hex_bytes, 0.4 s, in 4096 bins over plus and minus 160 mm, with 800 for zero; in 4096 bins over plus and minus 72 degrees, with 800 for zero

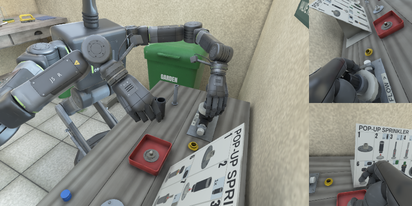R 0 320 393, 35 90 24, 57 0 -82, 24, tips 15 20 124, 16 74 125, 7 44 74, -10 40 66, -22 39 59. L 232 428 570, -1 100 1, 19 0 98, 68, tips 15 -6 125, 21 -90 126, 4 -89 125, -12 -84 122, -27 -85 109. Base. Camera 511, 1 58 81, 100 -2 0

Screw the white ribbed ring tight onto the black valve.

800800800800800800BF88008008008008008008008008008008008008008008007F680380A8047FBCA971B800800800800800800800800800800800800800800800800800800
